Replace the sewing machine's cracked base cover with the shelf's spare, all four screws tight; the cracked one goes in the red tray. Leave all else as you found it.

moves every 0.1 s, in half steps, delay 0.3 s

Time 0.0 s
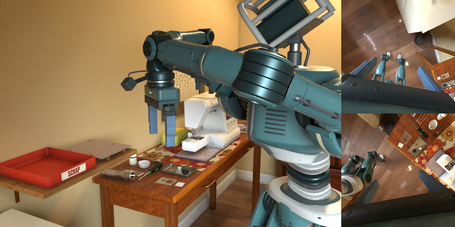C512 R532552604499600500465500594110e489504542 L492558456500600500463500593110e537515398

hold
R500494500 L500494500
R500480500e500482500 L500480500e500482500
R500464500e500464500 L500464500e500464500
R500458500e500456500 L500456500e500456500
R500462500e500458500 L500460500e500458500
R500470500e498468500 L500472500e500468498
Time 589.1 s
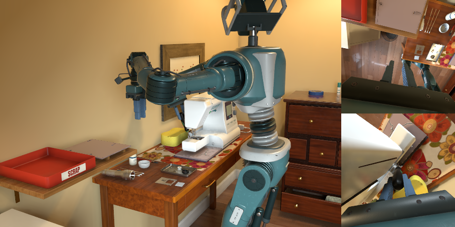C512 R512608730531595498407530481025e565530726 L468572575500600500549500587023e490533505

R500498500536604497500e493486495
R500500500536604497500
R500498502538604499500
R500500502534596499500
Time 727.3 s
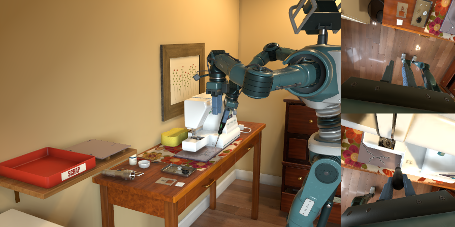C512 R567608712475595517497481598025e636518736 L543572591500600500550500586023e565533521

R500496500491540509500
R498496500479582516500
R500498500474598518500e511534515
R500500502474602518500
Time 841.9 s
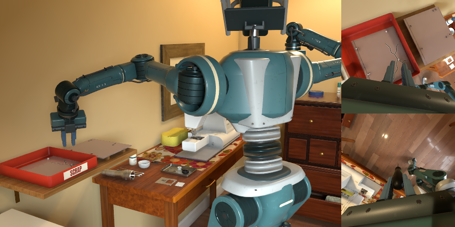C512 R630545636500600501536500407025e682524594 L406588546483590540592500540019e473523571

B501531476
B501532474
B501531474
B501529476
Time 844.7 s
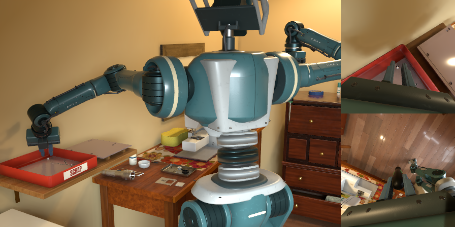C512 R623545613500600500522500402025e668524564 L378604569485581556597500526019e449532569

L506514499
L504512500
L500508500
hold
L500502498
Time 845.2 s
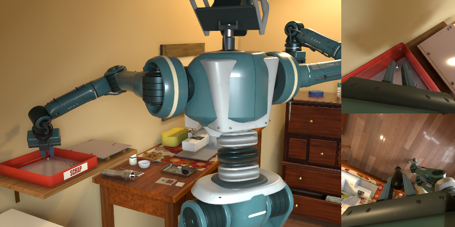C512 R623545613500600500522500402025e668524564 L378606569485581556597500526019e449533569

hold
hold
L500502500
hold
hold
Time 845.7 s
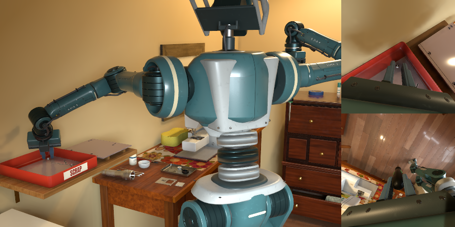C512 R623545613500600500522500402025e668524564 L378607568485581556597500526019e449534569

hold
hold
L500502500
hold
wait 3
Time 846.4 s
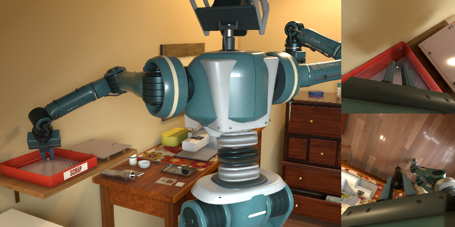C512 R623545613500600500522500402025e668524564 L378607569485581556597500526019e449534569

L500502500
hold
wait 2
L500504500
hold
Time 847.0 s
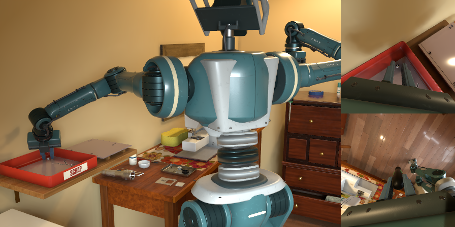C512 R623545613500600500522500402025e668524564 L378607569485581556597500526019e449534569

hold
L500500500
L502498500
L502498498
L502496496
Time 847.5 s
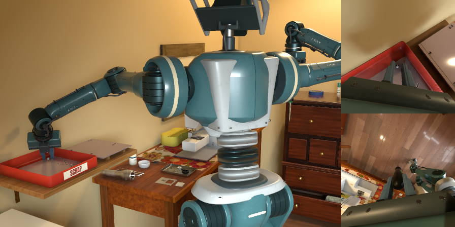C512 R623545613500600500522500402025e668524564 L378607569485581556597500526019e449534569

hold
L500500498
hold
hold
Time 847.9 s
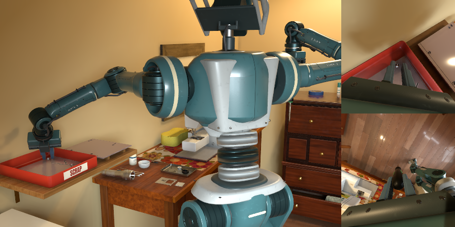C512 R623545613500600500522500402025e668524564 L379607568485581556597500526019e449534569

hold
L500502500500500500481
hold
hold
hold
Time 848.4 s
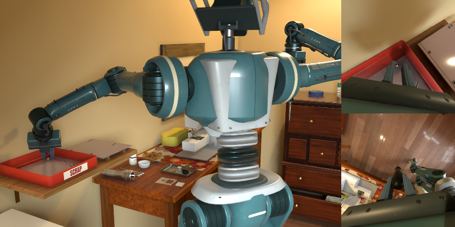C512 R623545613500600500522500402025e668524564 L379607568485581556597500526013e449534569

hold
hold
hold
hold
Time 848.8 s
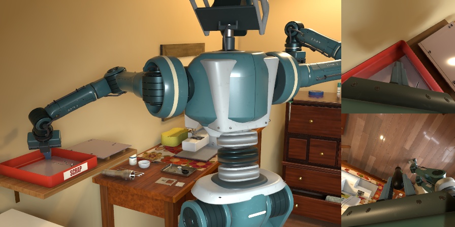C512 R623545613500600500522500402025e668524564 L379607568485581556597500526000e449534569

hold
hold
hold
hold
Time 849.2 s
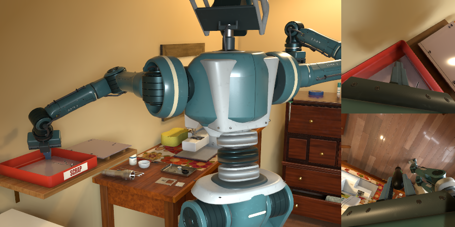C512 R623545613500600500522500402025e668524564 L379607568485581556597500526000e449534569

hold
hold
hold
hold
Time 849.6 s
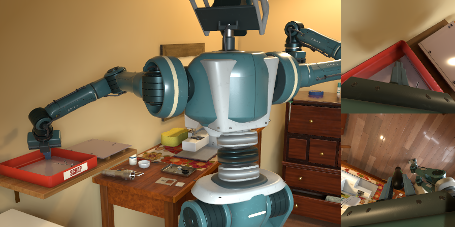C512 R623545613500600500522500402025e668524564 L379607568485581556597500526000e449534569

L500500500500500500518
hold
hold
hold
hold
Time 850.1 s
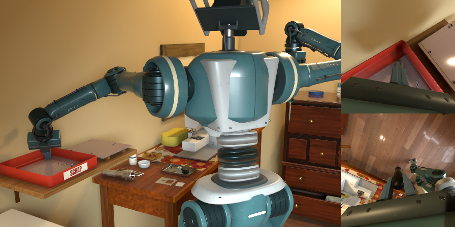C512 R623545613500600500522500402025e668524564 L379607568485581556597500526003e449534569

hold
hold
hold
hold
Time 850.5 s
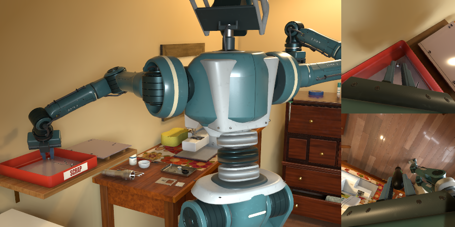C512 R623545613500600500522500402025e668524564 L379607568485581556597500526018e449534569

hold
hold
hold
hold
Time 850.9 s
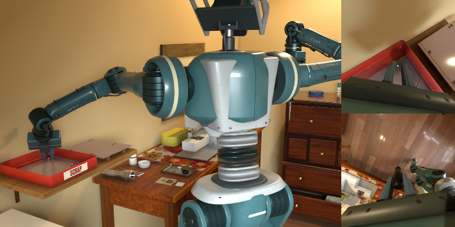C512 R623545613500600500522500402025e668524564 L379607568485581556597500525018e449534569

hold
hold
L500502500
hold
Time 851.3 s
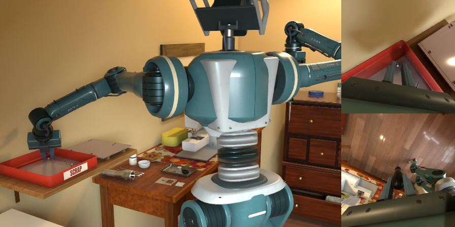C512 R623545613500600500522500402025e668524564 L379607568485581556597500525018e449534569

hold
hold
hold
hold
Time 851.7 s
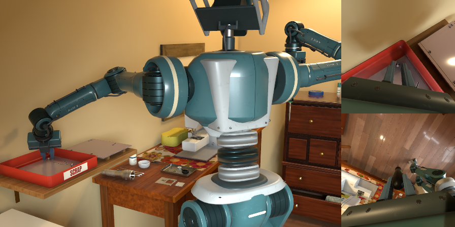C512 R623545613500600500522500402025e668524564 L379607568485581556597500525018e449534569

hold
L500502500
hold
hold
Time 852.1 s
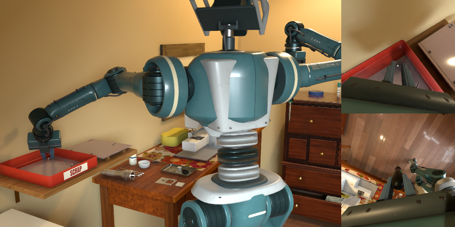C512 R623545613500600500522500402025e668524564 L379607568485581556597500525018e449534569

hold
L500504500
hold
hold
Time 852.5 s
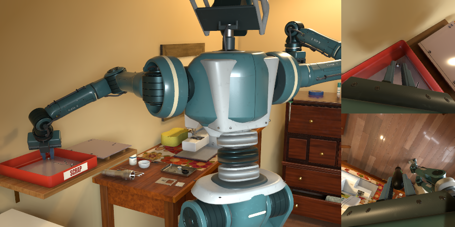C512 R623545613500600500522500402025e668524564 L379607568485581556597500526018e449534569

hold
hold
hold
hold
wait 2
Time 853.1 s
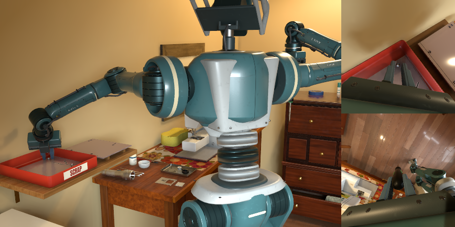C512 R623545613500600500522500402025e668524564 L379607568485581556597500526018e449535569

hold
hold
hold
hold
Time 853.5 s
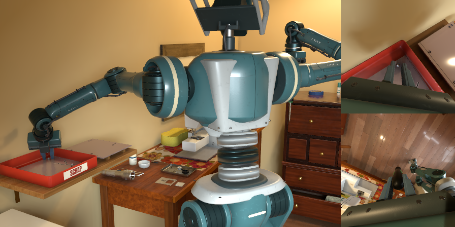C512 R623545613500600500522500402025e668524564 L379607568485581556597500526018e449535569

hold
hold
hold
hold
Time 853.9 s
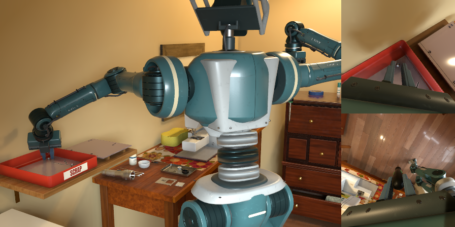C512 R623545613500600500522500402025e668524564 L379607568485581556597500526018e449535569

hold
hold
hold
hold
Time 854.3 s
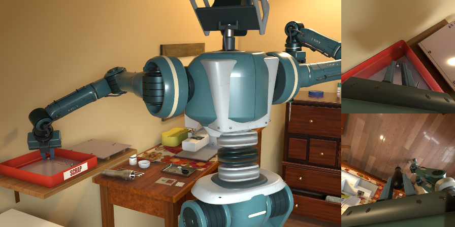C512 R623545613500600500522500402025e668524564 L379607568485581556597500526018e449535569

hold
hold
hold
hold
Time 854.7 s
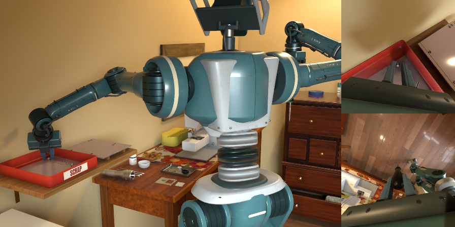C512 R623545613500600500522500402025e668524564 L379607568485581556597500526018e449535569

hold
hold
hold
hold
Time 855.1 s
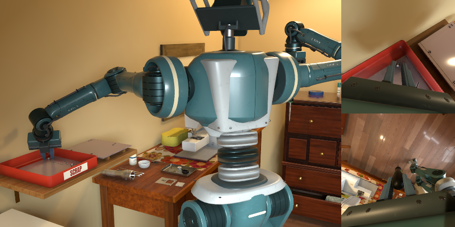C512 R623545613500600500522500402025e668524564 L379607568485581556597500526018e449535569

hold
hold
hold
hold
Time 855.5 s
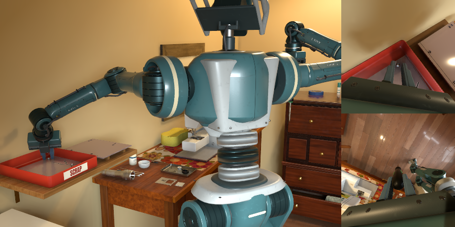C512 R623545613500600500522500402025e668524564 L379607568485581556597500526018e449535569

hold
hold
hold
hold
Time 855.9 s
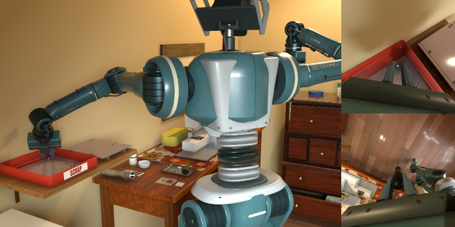C512 R623545613500600500522500402025e668524564 L379607568485581556597500526018e449535569

hold
hold
hold
hold
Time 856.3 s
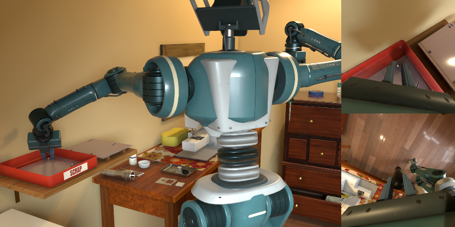C512 R623545613500600500522500402025e668524564 L379607568485581556597500526018e449535569

hold
hold
hold
hold
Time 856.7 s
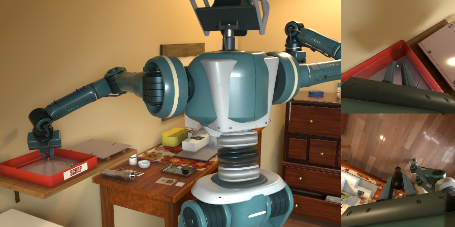C512 R623545613500600500522500402025e668524564 L379607568485581556597500526018e449535569

hold
hold
hold
L500500500
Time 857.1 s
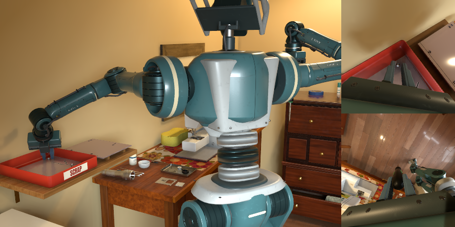C512 R623545613500600500522500402025e668524564 L379607568485581556597500526018e449535569

L500498500
L498496504
L499496508
L499500506
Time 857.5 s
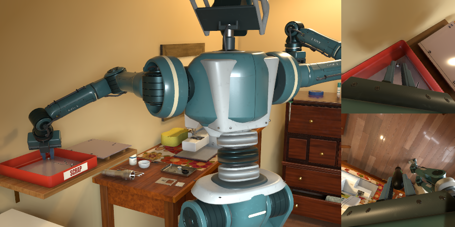C512 R623545613500600500522500402025e668524564 L379607568485581556597500526018e449534569

hold
hold
L500502500
hold
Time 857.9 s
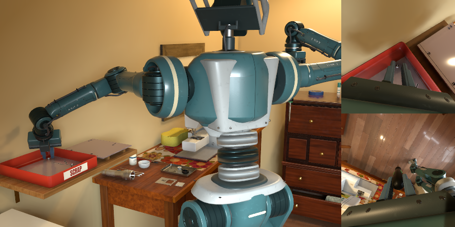C512 R623545613500600500522500402025e668524564 L379607569485581556597500526018e449534569

hold
hold
hold
hold
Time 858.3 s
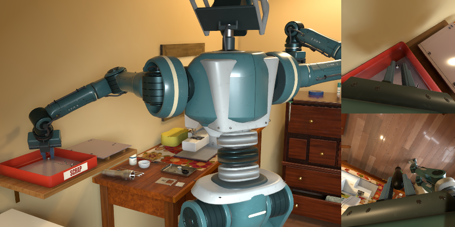C512 R623545613500600500522500402025e668524564 L379607569485581556597500526018e449535569

hold
hold
hold
L500500502500500500482
hold
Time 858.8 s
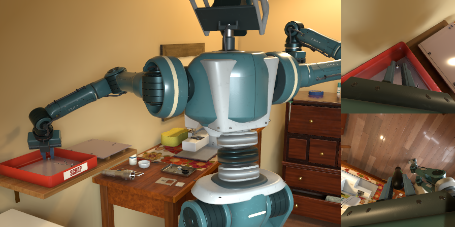C512 R623545613500600500522500402025e668524564 L379607569485581556597500526018e449534569

hold
hold
hold
hold
L500494498
